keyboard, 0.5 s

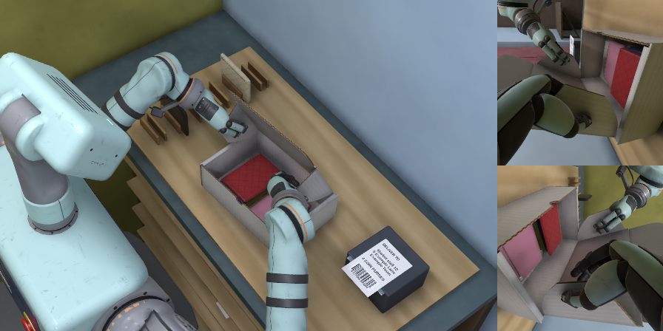R 102 1190 848, 52 70 49, -61 -10 79, 21, tips 12 19 105, 18 53 106, 3 52 105. L -15 1187 1011, 57 75 34, -59 10 80, 0, tips 12 -35 102, 17 -45 102, 3 -46 103. Base. Camera 1334, 1 79 61, 100 -1 0

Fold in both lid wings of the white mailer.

R> d11 f12 s4 i9 q4 l11 x3 thumb 1 0 0
